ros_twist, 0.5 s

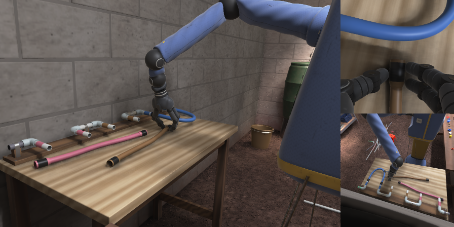R 816 -160 26, 5 -35 -94, -94 -32 7, 28, tips 0 -26 176, 15 23 178, -15 25 178. Base. Camera -27 760 395, 65 -72 -24, -74 -67 4

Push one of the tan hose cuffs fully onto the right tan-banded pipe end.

twist: {linear: {x: 0.000, y: 0.000, z: 0.000}, angular: {x: 0.00, y: 0.00, z: 0.00}}
gripper: {position: 0.022}
thumb: {thumb_x: 0.000, thumb_y: -0.002, thumb_z: 0.002}
index: {index_x: 0.000, index_y: -0.001, index_z: 0.000}
middle: {middle_x: 0.000, middle_y: -0.012, middle_z: 0.000}
cmd_vel: {linear: {x: 0.000, y: 0.000}, angular: {z: 0.000}}
